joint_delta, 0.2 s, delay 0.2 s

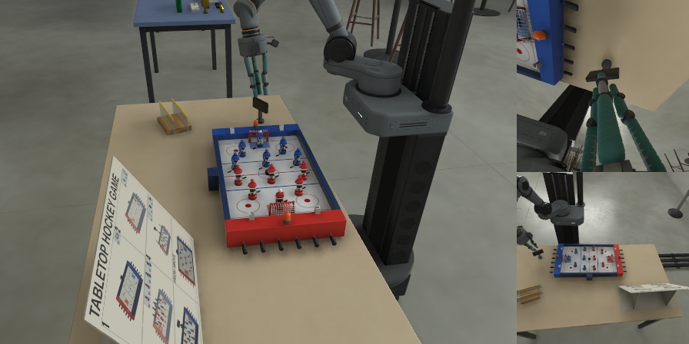R joints 47 -24 22 112 -8 69 -107, 434 -177 119, -13 23 -97, 84 -50 -23, 27. Torso joints 709. Base. Camera 703 1269 739, -15 -82 -55, -98 17 1

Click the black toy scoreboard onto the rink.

R499495528536534419513500 B500500500
